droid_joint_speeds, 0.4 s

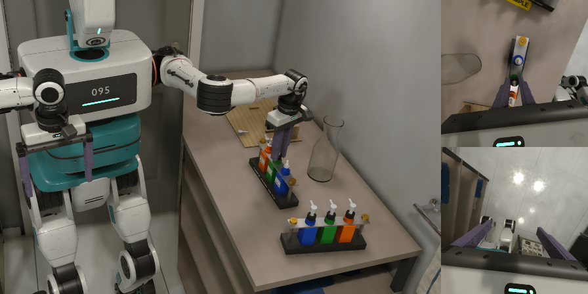R joints 121 47 -91 121 -61 97 -104, 333 -168 257, 0 0 -100, 0 -100 0, 128. L joints 104 -7 97 113 79 80 -93, 298 514 122, 0 0 -100, 19 -98 0, 24. Torso joints 327. Base. Camera 1310 -382 1088, -67 45 -58, 49 87 10

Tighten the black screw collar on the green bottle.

[0.00, 0.01, 0.00, 0.00, 0.00, 0.00, 0.00, 0.00, 0.00, -0.01, 0.00, 0.00, 0.00, 0.00, 0.00, 0.74, 0.000, 0.000, 0.000, 0.000]
